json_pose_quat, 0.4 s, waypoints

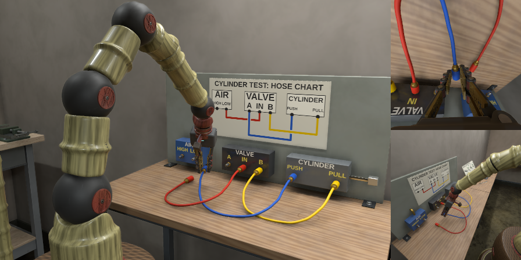R 657 -109 89, 40 9 -91, -5 100 7, 21. Base. Camera -592 -462 513, 93 29 -21, 30 -96 -1
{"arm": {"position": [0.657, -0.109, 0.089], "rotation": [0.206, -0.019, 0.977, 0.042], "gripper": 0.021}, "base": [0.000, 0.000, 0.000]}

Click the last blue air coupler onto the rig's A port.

{"arm": {"position": [0.674, -0.145, 0.091], "rotation": [0.208, 0.103, 0.972, -0.020], "gripper": 0.012}}
